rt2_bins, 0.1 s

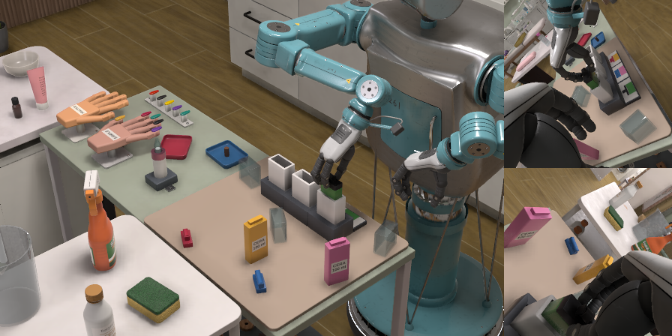R 458 41 159, 1 -16 -99, 100 0 1, 24, tips 15 28 124, 20 67 125, 4 67 125. L 424 269 219, 0 0 -100, -29 96 0, 46, tips 15 -16 124, 21 -77 125, 4 -77 126. Base. Camera 1556 1146 1279, -51 -64 -57, -77 63 -3

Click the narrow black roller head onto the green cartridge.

0 128 128 128 128 128 128 168 128 129 128 128 127 128 128 128 128 128 128 128 128 128 128 135 128 128 128 128 128 128 128 128 128 128 128 128
